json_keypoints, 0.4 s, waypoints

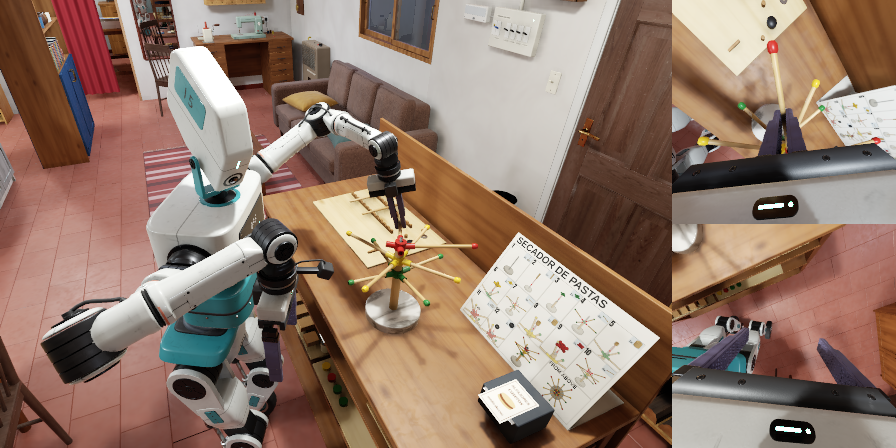R 295 -327 290, 0 0 -100, 0 -100 0, 128. L 538 171 270, 26 4 -96, 96 -3 26, 9. Base. Camera 449 -853 949, -8 82 -56, 99 11 1
{"right": {"points": [294.6, -326.5, 410.4, 294.5, -252.5, 290.4, 294.6, -400.5, 290.4]}, "left": {"points": [506.3, 165.8, 385.9, 551.8, 170.6, 274.0, 524.3, 171.5, 266.5]}, "base": [0.0, 0.0, 0.000]}

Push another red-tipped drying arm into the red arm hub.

{"right": {"points": [294.6, -326.9, 410.3, 294.5, -252.8, 290.4, 294.6, -400.8, 290.3]}, "left": {"points": [505.2, 139.3, 391.2, 546.9, 154.5, 279.2, 527.6, 155.6, 274.0]}, "base": [0.0, -0.1, 0.000]}
